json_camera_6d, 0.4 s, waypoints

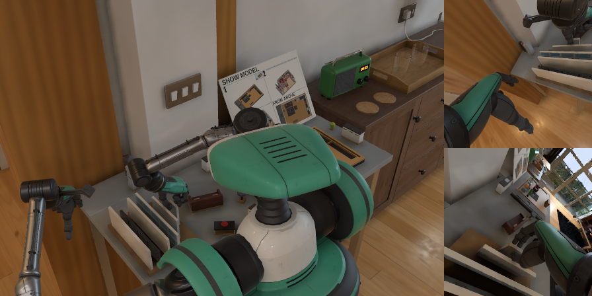R -151 175 1416, 2 80 60, 77 -40 50, 15, tips 15 32 124, 24 61 125, 6 62 125, -10 40 66, -21 39 60. L -398 189 1214, 2 81 59, 8 59 -80, 96, tips 15 12 123, 24 -106 124, 6 -106 125, -10 -40 66, -21 -39 60. Base. Camera 1070, -1 -80 -59
{"right": {"position": [-0.151, 0.175, 1.416], "rotation": [-0.640, -0.450, 0.623, 0.768, -0.395, 0.504], "gripper": 0.015, "thumb": [0.015, 0.032, 0.124], "index": [0.024, 0.061, 0.125], "middle": [0.006, 0.062, 0.125], "ring": [-0.010, 0.040, 0.066], "little": [-0.021, 0.039, 0.060]}, "left": {"position": [-0.398, 0.189, 1.214], "rotation": [0.996, -0.061, 0.057, 0.082, 0.589, -0.804], "gripper": 0.096, "thumb": [0.015, 0.012, 0.123], "index": [0.024, -0.106, 0.124], "middle": [0.006, -0.106, 0.125], "ring": [-0.010, -0.040, 0.066], "little": [-0.021, -0.039, 0.060]}, "base": [0.000, 0.000, 0.000]}

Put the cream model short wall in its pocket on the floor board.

{"right": {"position": [-0.151, 0.174, 1.416], "rotation": [-0.640, -0.450, 0.623, 0.768, -0.395, 0.504], "gripper": 0.002, "thumb": [0.015, 0.037, 0.124], "index": [0.024, 0.053, 0.125], "middle": [0.006, 0.053, 0.125], "ring": [-0.010, 0.040, 0.067], "little": [-0.021, 0.039, 0.060]}, "left": {"position": [-0.398, 0.189, 1.213], "rotation": [0.996, -0.061, 0.057, 0.082, 0.590, -0.803], "gripper": 0.096, "thumb": [0.015, 0.012, 0.123], "index": [0.024, -0.106, 0.124], "middle": [0.005, -0.106, 0.125], "ring": [-0.010, -0.040, 0.066], "little": [-0.021, -0.039, 0.059]}, "base": [0.000, 0.000, 0.000]}
